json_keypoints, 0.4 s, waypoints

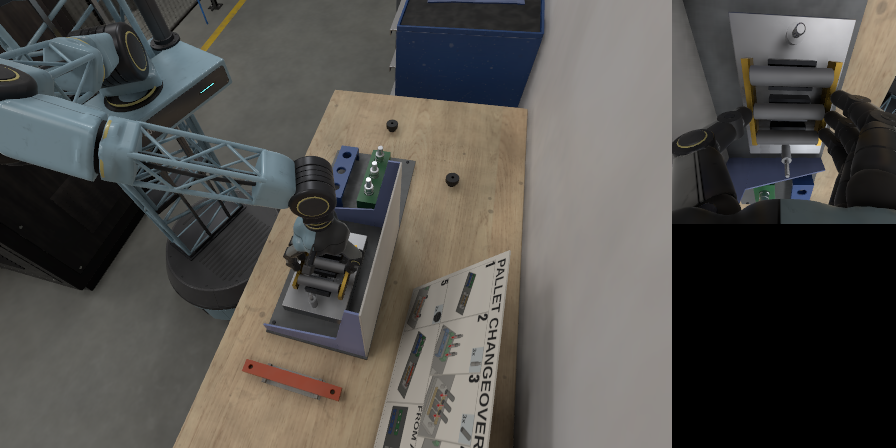R 732 -40 75, -3 0 -100, -94 -34 3, 100, tips 0 -56 174, 30 69 178, 0 68 179, -30 65 179. Camera 1067 -304 849, -41 38 -83, 79 61 -11
{"arm": {"points": [735.4, -39.2, 194.6, 788.1, -19.1, 72.8, 675.2, -60.3, 76.5], "thumb": [0.0, -55.6, 174.5], "index": [30.3, 69.4, 178.2], "middle": [0.0, 67.9, 178.7], "ring": [-30.3, 65.2, 178.9]}}

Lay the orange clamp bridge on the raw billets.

{"arm": {"points": [734.3, -39.6, 213.3, 802.4, -14.4, 91.3, 659.9, -66.1, 95.3], "thumb": [0.0, -75.9, 175.1], "index": [30.3, 118.3, 162.2], "middle": [0.0, 79.0, 178.7], "ring": [-30.3, 121.8, 160.0]}}
